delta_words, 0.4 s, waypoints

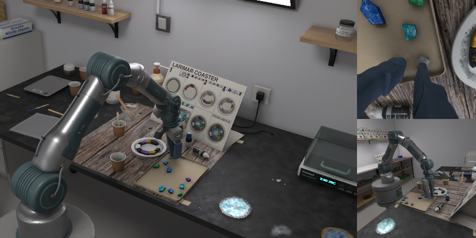R 37 1006 1508, 14 99 6, -44 1 90, 17. Base. Camera 1034, 3 49 87, 100 -5 0

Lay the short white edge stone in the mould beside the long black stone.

R left 3 down 2 near 12 tipaway 0 B500500500
